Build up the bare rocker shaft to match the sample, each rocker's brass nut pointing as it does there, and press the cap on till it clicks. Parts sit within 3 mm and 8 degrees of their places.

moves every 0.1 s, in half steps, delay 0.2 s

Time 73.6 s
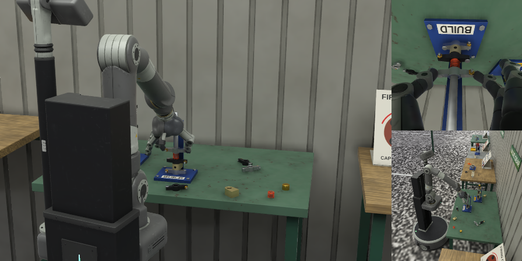C515 R485648761514583554403500524073t500448676i530595677m500545677r470595676e455544640

Rt500498500m500501500
R500500500t500497500m500502500
Rt500496500m500503500
Rt500495500i500509496m500510500r500508496
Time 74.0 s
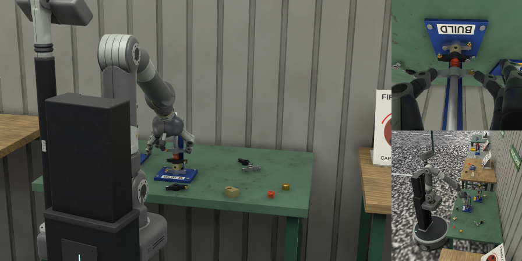C515 R485649762514583554403500524077t500446676i530595677m500547678r470595676e455544640

Rt500492500i500517491m500511500r500517491
Rt500495500i500521487r500523486
R499496499t500491500i500521484m500494500r500522484
R498478489499500501500t500500501i500515488m500488500
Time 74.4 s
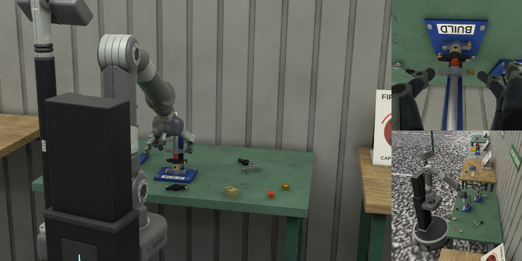C515 R485649762514583554403500524092t500441676i530607671m500556678r470607670e455544640

R495456477494504503500t500502500m500488500
R497430464486516505500t500509500m500488500
R503412456477530507500t500512499m500488500
R517402450474546510500t500511500m500495500
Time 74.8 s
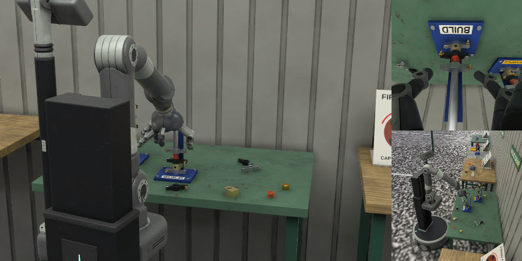C515 R485639757515586549404499529081t500440676i530625657m500544678r470624657e452544633

R528400445474562513500t500510500m500495500
R540408440478570515500t500512500m500496500
R551418437481574515500t500512500
R565436435484578515500t500503500m500499500
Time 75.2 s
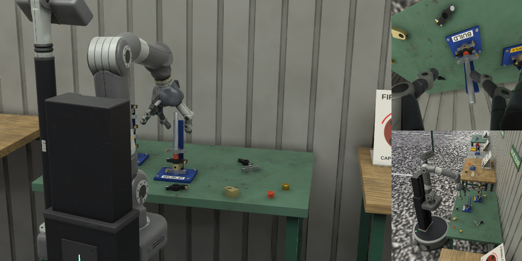C515 R489621746521593529421499561063t500451676i530625657m500537678r470625657e450545630

R575460437488578514500t500502499i500498502m500494499r500498502
R586494440491578514500t500504500i500499500m500499500r500499500
R592526446495576513500t500503500i500499501m500498500r500499500
R593558459497572511500t500506499i500497503m500495499r500497503
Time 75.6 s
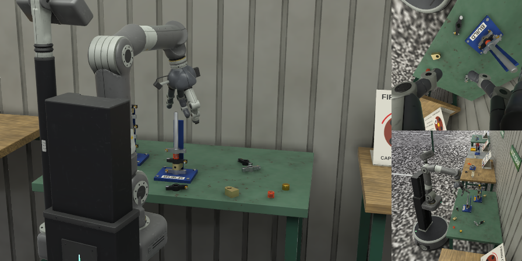C515 R503609731521597509467499594051t500458676i530624657m500533678r470624657e451544633

R582582469498566510500t500501500i500501499m500501500r500502499
R572598481500562508500t500502500m500503500
R561604487501560510500i500502498
R554610491504558510500i500503497
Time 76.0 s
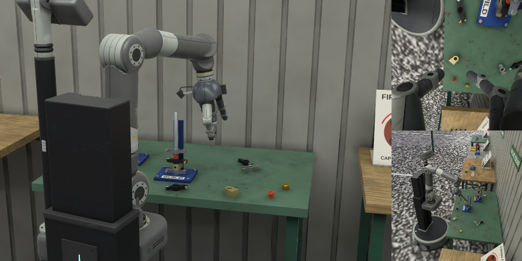C515 R524626722512599497526500597047t500462675i530621660m500532677r470625657e459544644

R548612494505556509500i500503497
R538606495507554507500i500505496
R527596497508548506500
R516576496508534503500i500504496
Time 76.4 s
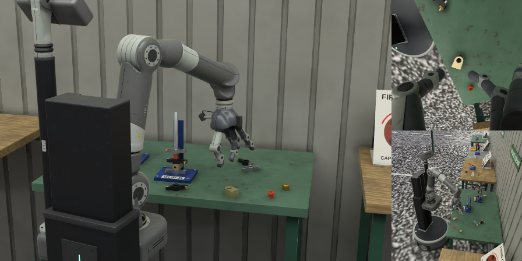C515 R533647720503600495561502579048t500463676i530620661m500534678r470625657e468546652

R507552496507520502500i500501499
R503524497
R500508497
R499500501501500499500
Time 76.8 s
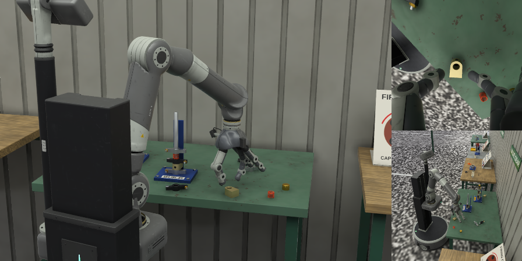C515 R536662719500600499577501563048t500463676i530625657m500534678r470625657e474548658

hold
hold
R500514500t500504500m500497500
R499530501m500496500
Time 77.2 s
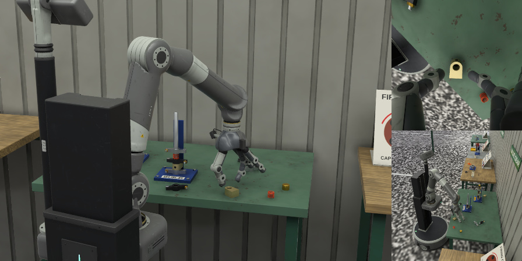C515 R536662720500600500577500563048t500463676i530625657m500534678r470625657e474548658

R499536501t500504500
R499532499t500504500m500496500
R499524499t500504500m500496500
R500514500t500504500
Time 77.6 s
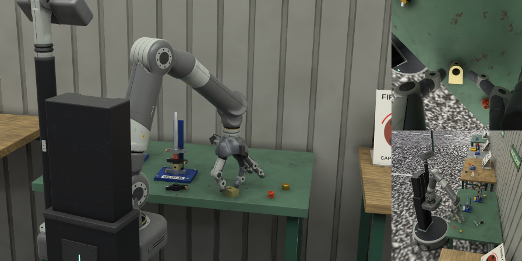C515 R536668720500600500577500563041t500467676i530625657m500531677r470625657e476549660

R500506500t500504500m500496500
Rt500504501m500496501
Rt500504501
Rt500505500m500496500
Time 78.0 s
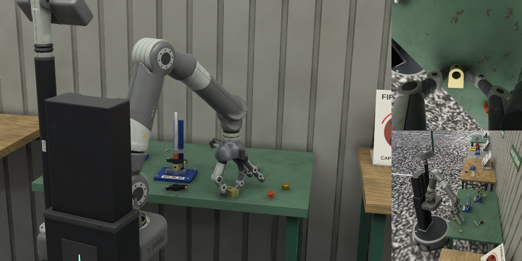C515 R536671720500600500577500563032t500471675i530625657m500526678r470625657e477549661

Rt500500499m500494500
Rt500504499i500499501m500494498r500499501
Rt500507498i500494505m500489496r500496504
Rt500511496i500493506m500486494r500492507
R500496500500498500500i500493506r500491507
R499478501500488500500t500511497i500492506m500486495r500492507
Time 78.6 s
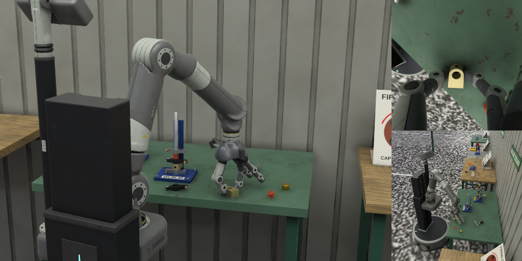C515 R536671720500600500577500563026t500473676i530622660m500523678r470623659e477549661

R493454504500476500500i500492506m500485495r500492506
R484426506500458500500i500492506r500492505
R474406510500442500500i500492505r500492505
R467396514499434501500i500493505r500494504
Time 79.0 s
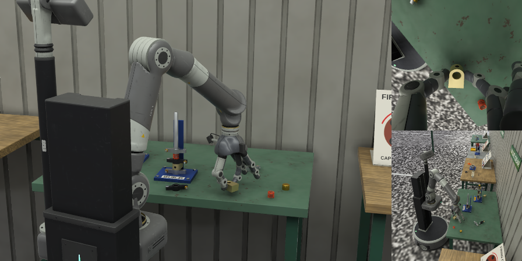C515 R535664720500600500568500573025t500474676i530612667m500523678r470612667e475548659

R464394520499432501500r500493504
R458398525499430501500i500496502
R455398528499430501500i500502499r500497501
R453400535499430501500i500502498r500497501
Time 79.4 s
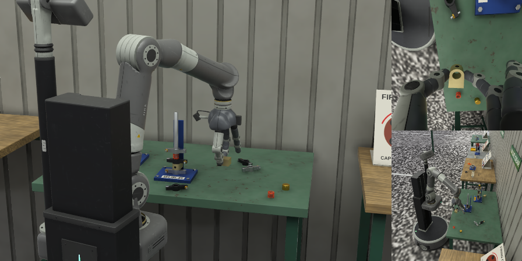C515 R528642724500600501524499597025t500475676i530606672m500523678r470603673e467546651

R451404539499430501500i500499500r500497501
R447410546499430501500i500498501r500495502
R444416554500432500500i500495502r500496502
R440426562500432500500
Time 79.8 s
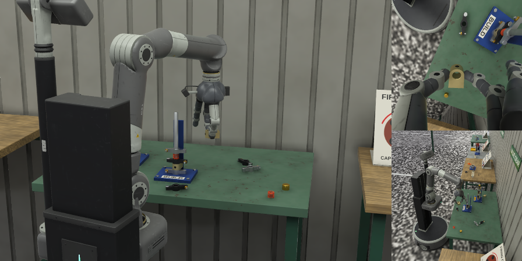C515 R517620731500600500470500596025t500475676i530604672m500523678r470598675e463545648

R436438569499432501500i500496502
R431456579499432501500i500495502r500499500
R430474583500434500500
R433494578500440500500
